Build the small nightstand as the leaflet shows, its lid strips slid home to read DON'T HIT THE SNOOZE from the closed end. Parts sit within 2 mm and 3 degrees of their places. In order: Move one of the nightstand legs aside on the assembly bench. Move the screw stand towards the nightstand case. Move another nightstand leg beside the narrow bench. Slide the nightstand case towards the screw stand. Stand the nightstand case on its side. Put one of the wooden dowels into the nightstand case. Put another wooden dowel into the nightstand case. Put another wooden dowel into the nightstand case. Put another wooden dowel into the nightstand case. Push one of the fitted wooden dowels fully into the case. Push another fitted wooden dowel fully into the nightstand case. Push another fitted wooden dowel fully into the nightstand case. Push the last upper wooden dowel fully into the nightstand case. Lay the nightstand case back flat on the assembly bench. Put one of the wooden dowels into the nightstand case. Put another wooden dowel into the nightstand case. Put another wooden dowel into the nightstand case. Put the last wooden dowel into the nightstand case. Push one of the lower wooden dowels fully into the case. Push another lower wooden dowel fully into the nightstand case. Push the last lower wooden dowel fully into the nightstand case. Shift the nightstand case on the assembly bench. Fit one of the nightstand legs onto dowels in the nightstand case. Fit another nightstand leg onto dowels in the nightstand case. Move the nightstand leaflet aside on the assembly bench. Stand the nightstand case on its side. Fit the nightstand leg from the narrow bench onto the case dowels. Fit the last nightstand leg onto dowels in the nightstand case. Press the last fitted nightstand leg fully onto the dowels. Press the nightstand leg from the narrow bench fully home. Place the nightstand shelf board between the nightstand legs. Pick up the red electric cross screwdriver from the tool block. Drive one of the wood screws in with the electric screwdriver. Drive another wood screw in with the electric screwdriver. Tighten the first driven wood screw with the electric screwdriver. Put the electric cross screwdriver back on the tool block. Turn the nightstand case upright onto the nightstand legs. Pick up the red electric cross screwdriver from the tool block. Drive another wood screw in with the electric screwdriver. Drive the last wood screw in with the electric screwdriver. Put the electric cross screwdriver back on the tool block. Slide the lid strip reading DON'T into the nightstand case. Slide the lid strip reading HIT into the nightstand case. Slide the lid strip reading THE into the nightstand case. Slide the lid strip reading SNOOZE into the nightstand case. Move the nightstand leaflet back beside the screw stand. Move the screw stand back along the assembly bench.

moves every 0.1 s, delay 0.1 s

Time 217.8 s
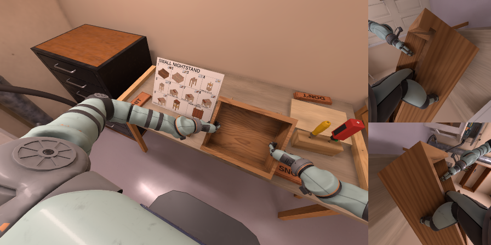C553 R592639319539550577411500545007t515530604i518549605m505550606e624571223 L530642354539550577411501545007t513470604i517450605m505450605e429582327 E527550

R499502500486501507500 L499504498486500507500t503463477m500515492
R500503500486500507500 L499505498486500507500
R500505500486500507500 L499506498485500508500
R500506501486501507500 L499507498485500508500
R501506501486501507500 L499507498486500507500
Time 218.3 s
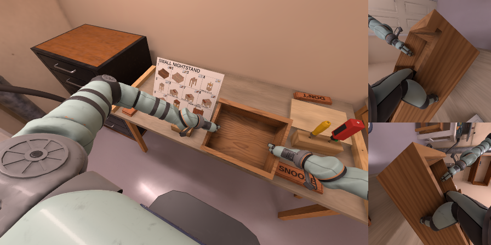C553 R592644319531574560411501545007t515529604i518549605m505549606e623562233 L530648354531574560411500545007t513470604i517450605m503450605e438570334 E527550

R501508501486500507500 L499509498486500507500
R500511501486500507500 L499512499486500507500
R500514501486501507500 L499515499486500507500
R501517501486501507500e487516520 L499517498486500507500
R501516500487500506500e487519517 L500516499488500507500
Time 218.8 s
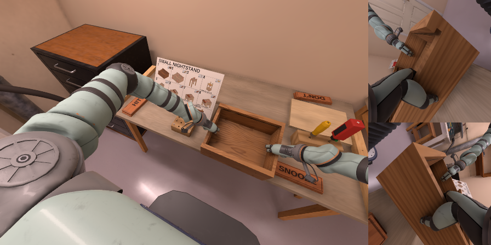C553 R593653320518592535411500545007t514529604i518549605m505549606e617563245 L529659353518592534411501545007t513470604i517450605m503450605e455564335 E527550

R500513499490500504500e487516516 L500513499490500506500
R499505499495501502500e491510512 L499505498
Re496504506
hold
Rt504538476i498473485m500483490
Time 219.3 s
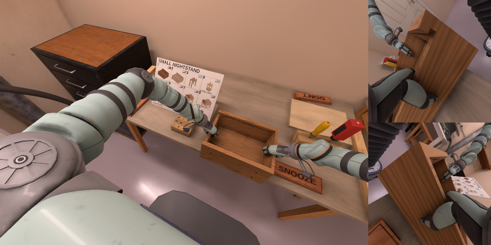C553 R593660320512597523411500545007t514529604i518549605m505549606e613567248 L529665352512597523411500545007t512470604i517450605m503450605e462566334 E527550

hold
hold
Rm502484491
hold
hold
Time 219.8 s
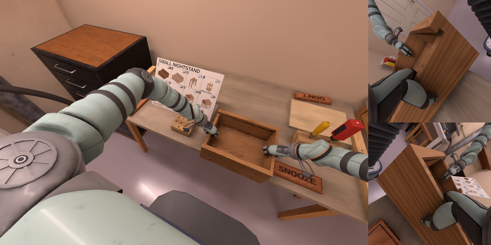C553 R593660320512596523411500545007t513529604i518549605m504549606e614567248 L529665353512597523411500545007t512470604i517450605m503450605e462566334 E527550

R498499498499500501500 L498499498498500501500
R498504498498500501500 L497503498
R498505498498500501500 L498505498498500501500
R498503498 L498503498
R498501498499500500500 L498501498
